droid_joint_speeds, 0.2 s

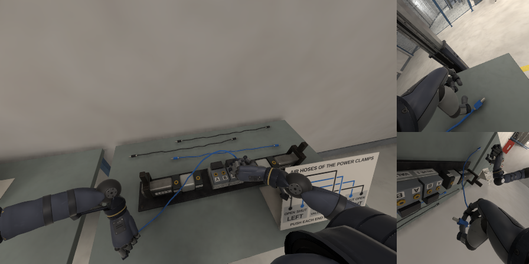R joints -41 54 8 132 -104 16 50, 415 -264 239, 98 0 -20, -6 95 -30, 3, tips 17 33 107, 19 57 108, 6 45 63, -10 43 56, -22 41 51. L joints 63 47 -104 106 -82 78 68, 285 207 82, -4 4 -100, 98 21 -3, 16, tips 17 -25 107, 17 -68 107, 6 -44 75, -9 -40 66, -21 -39 60. Torso joints 882. Base. Camera 128 -22 745, 68 -19 -71, -27 -96 0

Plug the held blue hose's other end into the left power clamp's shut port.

[-0.26, 0.02, -0.49, -0.38, 0.24, -1.49, -0.26, 1.00, 0.000, 0.000, 0.000, 0.000, 0.000, 0.000, 0.000, 0.000, 0.000, 0.000, 0.000, 0.000, 0.000, 0.000, 0.000, -0.02, -0.41, -0.07, -0.17, -0.11, 0.07, 0.39, 0.83, 0.000, 0.000, 0.000, 0.000, 0.000, 0.000, 0.000, 0.000, 0.000, 0.000, 0.000, 0.000, 0.000, 0.000, 0.000, 0.000, 0.000, 0.000, 0.00]
